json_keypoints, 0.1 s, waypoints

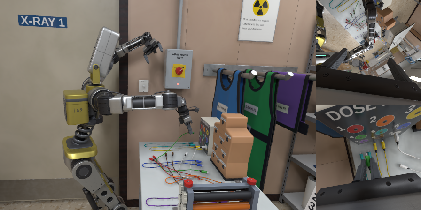R 597 -195 922, 36 -15 -92, -38 -92 0, 11. L 438 46 1391, -10 -78 -62, 51 -58 64, 110. Base. Camera -197 -1172 1385, 47 85 -23, 88 -48 4
{"right": {"points": [554.1, -177.1, 1033.1, 603.1, -180.0, 922.5, 591.2, -209.1, 922.4]}, "left": {"points": [450.2, 139.5, 1465.7, 471.3, 8.8, 1432.6, 404.6, 83.6, 1349.9]}, "base": [0.0, 0.0, 0.000]}

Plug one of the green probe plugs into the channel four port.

{"right": {"points": [587.1, -185.5, 1026.6, 635.0, -193.3, 916.5, 627.5, -211.9, 916.3]}, "left": {"points": [450.4, 138.9, 1466.2, 471.2, 8.2, 1432.9, 404.8, 83.4, 1350.2]}, "base": [0.0, -0.1, 0.000]}
